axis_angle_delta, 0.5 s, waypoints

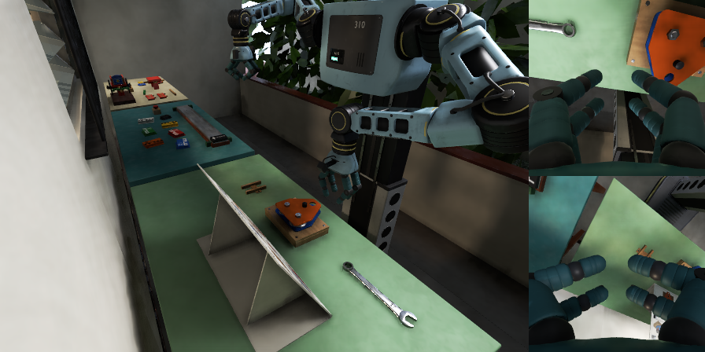R 262 -427 384, 0 0 -100, -56 83 0, 19, tips 19 -17 109, 19 18 109, -19 17 109, -19 -17 109. L 259 165 176, 1 -1 -100, 17 -99 1, 30, tips 18 23 131, 19 -23 131, -19 -23 131, -19 23 131. Base. Camera 746 645 620, -41 -76 -50, -88 48 -2

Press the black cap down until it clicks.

right position: 0.0 0.0 0.0; rotation: -0.99 -0.08 -0.10 0.1; gripper: 1.9; thumb: 0.0 0.0 0.0; index: 0.0 0.0 0.0; middle: 0.0 0.0 0.0; ring: 0.0 0.0 -0.1
left position: 0.0 3.8 1.2; rotation: 0.89 0.46 0.00 0.6; gripper: 3.0; thumb: 0.0 0.1 0.0; index: 0.0 0.0 0.0; middle: 0.0 0.0 0.0; ring: 0.0 0.0 0.0
base: 0.0 0.0 0.0
